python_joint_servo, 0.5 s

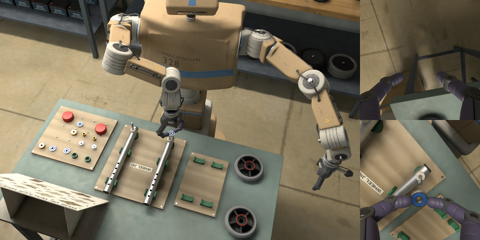R joints 112 -7 -107 93 -69 20 64, 337 -19 120, 0 0 -100, -61 80 0, 21, tips 0 -20 131, 0 18 131. L joints 105 45 -138 42 -70 34 -109, 430 581 80, 0 0 -100, 95 -31 0, 56, tips 0 37 146, 0 -36 147. Torso joints 504. Base. Camera 1148 134 1344, -58 -9 -81, -16 99 1
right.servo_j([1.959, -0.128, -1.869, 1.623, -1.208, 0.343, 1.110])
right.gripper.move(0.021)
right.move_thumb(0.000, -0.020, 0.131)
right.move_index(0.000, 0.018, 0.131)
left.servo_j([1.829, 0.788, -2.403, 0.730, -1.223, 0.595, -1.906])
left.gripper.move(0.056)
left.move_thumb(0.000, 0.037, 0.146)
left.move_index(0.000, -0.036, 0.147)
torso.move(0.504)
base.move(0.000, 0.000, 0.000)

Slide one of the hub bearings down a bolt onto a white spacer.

right.servo_j([1.942, -0.086, -1.854, 1.722, -1.204, 0.295, 1.164])
right.gripper.move(0.007)
right.move_thumb(0.000, -0.014, 0.128)
right.move_index(0.000, 0.009, 0.127)
left.gripper.move(0.057)
